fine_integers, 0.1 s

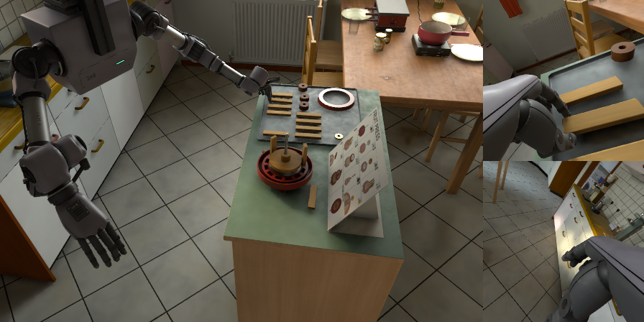R 592 -425 1181, 0 0 -100, 100 0 0, 96, tips 15 -12 123, 26 105 124, 5 106 125, -16 106 122, -40 102 103. L 250 745 823, 21 13 -97, 64 -77 4, 12, tips 15 -27 125, 22 -65 126, 5 -44 71, -11 -40 63, -27 -38 58. Base. Camera 1206 -638 1929, -47 57 -67, 78 62 -3
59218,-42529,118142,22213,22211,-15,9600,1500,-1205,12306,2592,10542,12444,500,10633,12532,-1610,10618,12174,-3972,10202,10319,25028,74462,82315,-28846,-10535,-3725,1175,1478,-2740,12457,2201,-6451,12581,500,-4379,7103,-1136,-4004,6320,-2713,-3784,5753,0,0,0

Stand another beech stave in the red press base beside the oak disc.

59232,-42489,118179,22213,22212,-6,9600,1499,-1201,12307,2592,10539,12445,500,10631,12533,-1610,10615,12175,-3972,10200,10320,26318,75225,86115,-28801,-10502,-3688,0,1508,-3129,12400,2209,-6150,12509,500,-4375,7060,-1130,-4001,6275,-2709,-3784,5737,-2,-3,-1
